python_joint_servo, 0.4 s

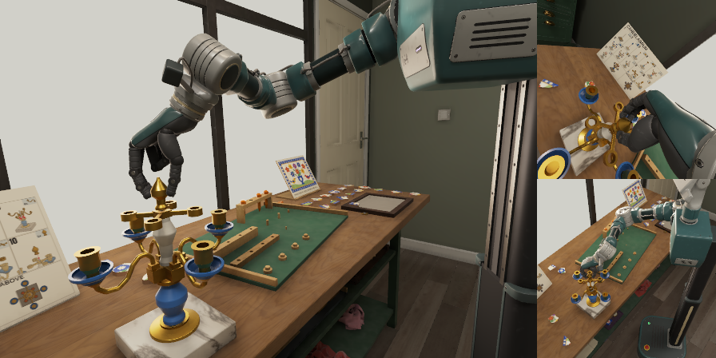R joints 68 14 -83 101 32 -91 82, 524 108 295, 0 1 -100, 100 3 0, 22, tips 15 27 124, 24 64 126, 6 65 125, -10 43 56, -22 42 51. Torso joints 891. Base. Camera 248 553 399, 19 -96 -19, -98 -18 -4
arm.servo_j([1.178, 0.239, -1.440, 1.770, 0.563, -1.580, 1.423])
arm.gripper.move(0.022)
arm.move_thumb(0.015, 0.027, 0.124)
arm.move_index(0.024, 0.064, 0.126)
arm.move_middle(0.006, 0.065, 0.125)
arm.move_ring(-0.010, 0.043, 0.056)
arm.move_little(-0.022, 0.042, 0.051)
torso.move(0.891)
base.move(0.000, 0.000, 0.000)

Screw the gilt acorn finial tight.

arm.servo_j([1.146, 0.087, -1.402, 1.633, 0.511, -1.895, 1.759])
arm.gripper.move(0.007)
arm.move_thumb(0.019, 0.044, 0.120)
arm.move_index(0.022, 0.054, 0.123)
arm.move_middle(0.006, 0.056, 0.122)
arm.move_little(-0.021, 0.041, 0.052)
base.move(0.000, 0.000, 0.001)
